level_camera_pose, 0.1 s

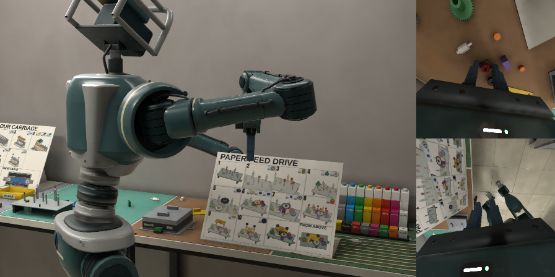R 123 293 1461, -1 100 -1, -6 -1 -100, 19. L 101 589 1888, -1 100 0, -91 0 -41, 29. Base. Camera 1408, 0 17 99, 100 -1 0
R531573615499600499494499400019 L525647722499600500409500459029 B500500500

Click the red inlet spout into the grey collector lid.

L525647722499600500409500459000
